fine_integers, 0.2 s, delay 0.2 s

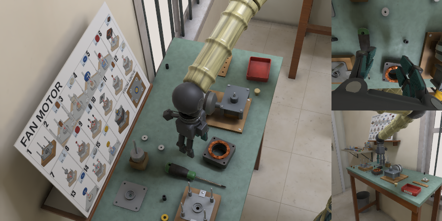R 724 102 94, -2 -1 -100, -29 -96 2, 62. Camera 446 786 1278, 27 -53 -80, -93 -34 -9
72374,10228,9400,30922,-4644,-245,6172

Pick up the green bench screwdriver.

75313,17133,7075,31335,-753,-42,6172
